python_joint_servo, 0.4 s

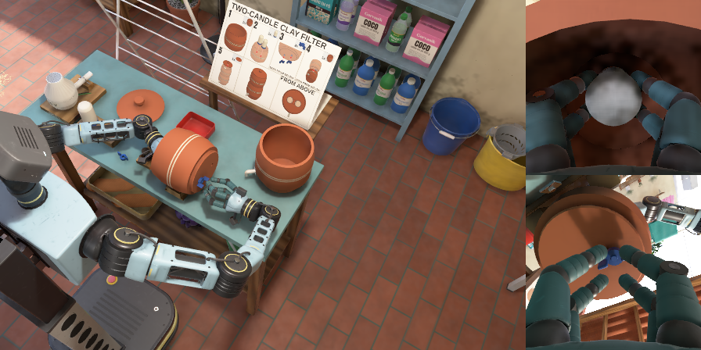R joints 53 65 -83 76 -3 79 -3, 450 -223 929, -1 100 0, -89 0 45, 11, tips 19 -14 131, 19 14 131, -19 14 131, -19 -14 131. L joints 48 18 -64 67 -40 65 76, 450 -103 931, -30 -95 -4, 14 0 -99, 33, tips 19 25 130, 19 -24 130, -19 -25 130, -19 25 130. Torso joints 678. Base. Camera -137 -693 2194, 48 23 -85, 52 -85 6
right.servo_j([0.933, 1.131, -1.455, 1.324, -0.057, 1.383, -0.059])
right.gripper.move(0.011)
right.move_thumb(0.019, -0.014, 0.131)
right.move_index(0.019, 0.014, 0.131)
right.move_middle(-0.019, 0.014, 0.131)
right.move_ring(-0.019, -0.014, 0.131)
left.servo_j([0.837, 0.310, -1.120, 1.174, -0.692, 1.126, 1.322])
left.gripper.move(0.033)
left.move_thumb(0.019, 0.025, 0.130)
left.move_index(0.019, -0.024, 0.130)
left.move_middle(-0.019, -0.025, 0.130)
left.move_ring(-0.019, 0.025, 0.130)
torso.move(0.678)
base.move(0.000, 0.000, 0.000)

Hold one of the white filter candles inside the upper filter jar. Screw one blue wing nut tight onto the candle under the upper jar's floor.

right.servo_j([0.806, 1.113, -1.276, 1.315, -0.130, 1.396, -1.132])
right.gripper.move(0.012)
right.move_thumb(0.019, -0.013, 0.131)
right.move_middle(-0.019, 0.013, 0.131)
left.servo_j([0.837, 0.309, -1.120, 1.173, -0.692, 1.126, 1.320])
left.gripper.move(0.018)
left.move_thumb(0.018, 0.003, 0.123)
left.move_index(0.022, 0.012, 0.112)
left.move_middle(-0.016, 0.011, 0.111)
left.move_ring(-0.016, -0.012, 0.110)
